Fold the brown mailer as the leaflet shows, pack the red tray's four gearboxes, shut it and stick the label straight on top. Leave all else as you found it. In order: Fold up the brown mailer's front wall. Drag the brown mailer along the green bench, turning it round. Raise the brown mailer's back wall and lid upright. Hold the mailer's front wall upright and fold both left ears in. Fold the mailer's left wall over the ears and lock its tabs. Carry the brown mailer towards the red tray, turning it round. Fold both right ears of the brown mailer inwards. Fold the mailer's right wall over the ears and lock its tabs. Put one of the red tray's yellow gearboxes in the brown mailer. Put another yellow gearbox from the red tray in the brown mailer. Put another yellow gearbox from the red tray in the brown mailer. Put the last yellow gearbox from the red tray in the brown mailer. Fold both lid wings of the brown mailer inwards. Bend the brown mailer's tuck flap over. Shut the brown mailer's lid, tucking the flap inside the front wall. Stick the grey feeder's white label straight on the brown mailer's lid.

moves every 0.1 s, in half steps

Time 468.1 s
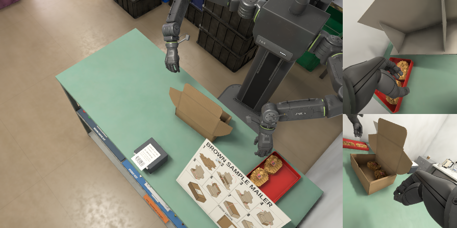C562 R516786467530593480475487404000t513535604i518542605m503541604r489542602l477544592e535733566 L604790360499599510493490599032t513483605i517439605m503439606r490438602l477436591e675717385

L514506403498452501500e466516502
L517510404498452501500e460516503
L521516406498452501500e455514506
L530528414498452501500e454522504
L536536427498454501500
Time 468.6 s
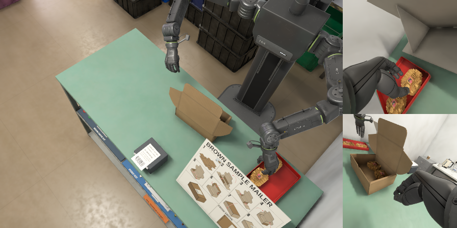C562 R516786467530593480475487404000t513535604i518542605m503541604r489542602l477544592e535733566 L608794340495599510458489590032t513483605i517439605m503439606r490438602l477436591e667720386

L528530453497468499500
L517518478
hold
hold
hold
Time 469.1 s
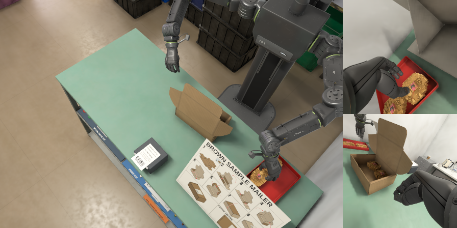C562 R516786467530593480475487404000t513535604i518542605m503541604r489542602l477544592e535733566 L611797336495600508449490585032t513483605i517439605m503439606r490438602l477436591e665724386

L499542503501504502500t500499500i500501500m500501500r500501500l500501500
L496582505501506502500
L497592507
L499568505
L501534502
